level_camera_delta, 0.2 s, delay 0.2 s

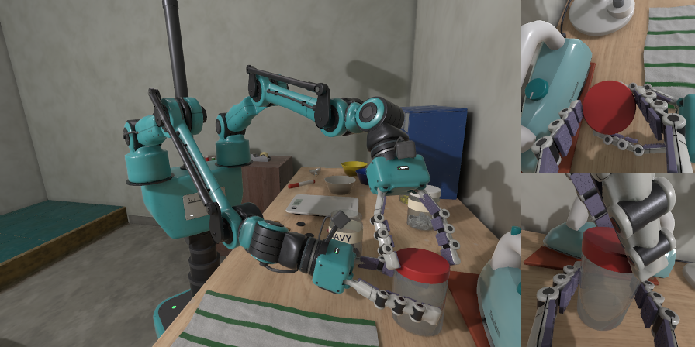R 232 299 360, 90 20 -38, -39 0 -92, 68. L 227 236 364, 1 78 -63, -100 0 -1, 75. Camera 349, -1 25 97, 100 6 0

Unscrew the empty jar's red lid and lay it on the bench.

R500500499500500500490 L500498500500485500490
